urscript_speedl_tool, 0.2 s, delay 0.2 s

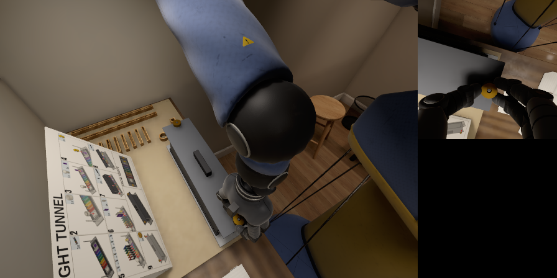R 78 508 151, -1 100 -1, 67 0 -74, 18, tips 0 -21 176, 15 20 178, -15 19 178. Base. Camera 663, 1 78 62, 100 -1 0

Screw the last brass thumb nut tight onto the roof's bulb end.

speedl(in_tool([0.004, -0.003, 0.002, 0.00, 0.00, 1.77]), a=5)
rq_move(250)
set_thumb([0.000, 0.000, 0.000])
set_index([0.000, -0.005, -0.002])
set_middle([0.000, 0.000, 0.000])
set_base([0.000, 0.000, 0.00])
